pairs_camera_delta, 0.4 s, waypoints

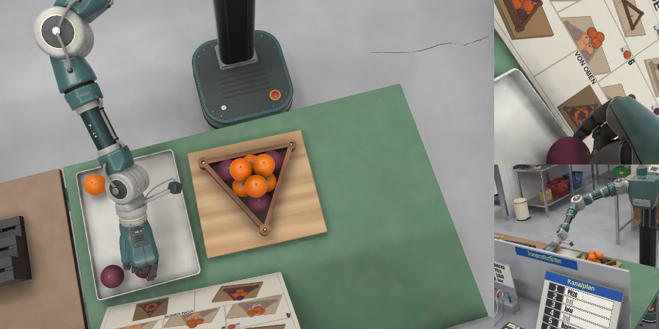R -238 236 1031, -20 61 77, 38 77 -51, 29, tips 15 16 124, 15 76 125, 6 44 65, -10 41 57, -22 41 52. Base. Camera 1100, 0 -25 -97

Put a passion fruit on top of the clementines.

position x=-1 y=-19 z=-73 grip=-15 thumb thumb_x=+1 thumb_y=+12 thumb_z=-2 index index_x=+1 index_y=-12 index_z=-2 middle middle_x=+0 middle_y=+1 middle_z=-2 ring ring_x=+0 ring_y=+1 ring_z=-1 little little_x=+0 little_y=+0 little_z=-1 | base forward=+0 left=+0 turn_left=+0.0
